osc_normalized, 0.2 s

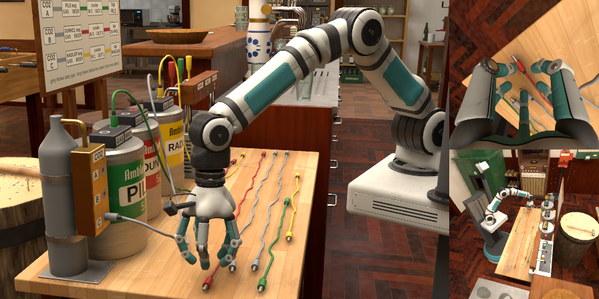R 296 592 56, -5 10 -99, 40 -91 -11, 48, tips 0 -33 146, 31 -10 147, 19 26 147, -19 26 146, -31 -10 147. Base. Camera -281 1355 547, 56 -79 -27, -82 -58 0

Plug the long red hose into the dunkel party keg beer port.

[-0.021, 0.031, -0.060, -0.089, 0.105, -0.011, 0.38, 0.000, 0.000, 0.000, 0.000, 0.000, 0.000, 0.000, 0.000, 0.000, 0.000, 0.000, 0.000, 0.000, 0.000, 0.000, 0.000, 0.000, 0.000]
